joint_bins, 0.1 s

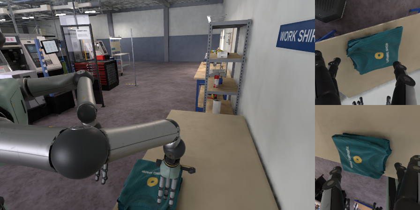R joints 100 54 -117 81 -57 23 -109, 606 -347 255, 10 34 -94, -63 -70 -32, 126, tips 0 -75 146, 23 100 131, 0 75 147, -23 102 129. L joints 98 -11 -106 98 -76 -13 42, 446 -130 253, 32 -3 -95, 87 40 28, 126, tips 0 74 145, 23 -102 129, 0 -74 146, -23 -100 132. Torso joints 888. Base. Camera 290 -812 822, 48 80 -36, 85 -52 -3

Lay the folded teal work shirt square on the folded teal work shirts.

129 126 129 127 128 127 129 255 128 128 128 128 128 128 128 128 128 128 128 128 135 129 124 129 131 136 127 255 128 128 128 128 128 128 128 128 128 128 128 128 130 128 128 128
